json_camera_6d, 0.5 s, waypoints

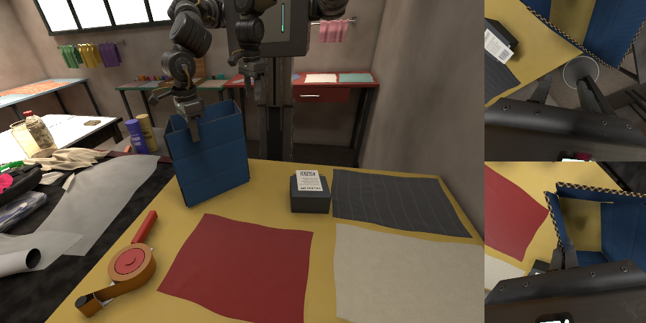R -147 -76 701, 9 83 55, -50 -44 74, 3. L 40 -247 842, 8 83 55, -50 -44 74, 50. Base. Camera 1366, -8 -84 -54
{"right": {"position": [-0.147, -0.076, 0.701], "rotation": [-0.859, 0.344, -0.380, -0.504, -0.437, 0.745], "gripper": 0.003}, "left": {"position": [0.040, -0.247, 0.842], "rotation": [-0.860, 0.333, -0.386, -0.504, -0.441, 0.743], "gripper": 0.050}, "base": [0.000, 0.000, 0.000]}

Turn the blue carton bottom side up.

{"right": {"position": [-0.143, -0.069, 0.710], "rotation": [-0.862, 0.335, -0.381, -0.500, -0.437, 0.747], "gripper": 0.000}, "left": {"position": [0.040, -0.247, 0.841], "rotation": [-0.860, 0.334, -0.386, -0.503, -0.434, 0.747], "gripper": 0.050}, "base": [0.000, 0.000, 0.000]}
